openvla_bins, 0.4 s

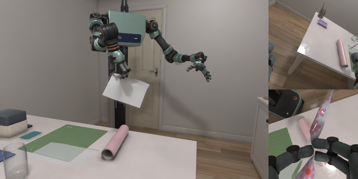R -66 -59 901, 21 87 44, 81 10 -58, 0, tips 0 -8 128, 12 6 130, -12 6 130. L 427 -100 1161, -32 60 -73, -91 -42 5, 126, tips 0 75 145, 12 -74 147, -12 -74 147. Camera 458, 1 -99 -17

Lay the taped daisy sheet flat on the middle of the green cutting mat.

77 150 132 137 50 118 1 128 128 128 128 128 128 128 128 128 128 128 128 128 128 128 255 128 128 128 128 128 128 128 128 128
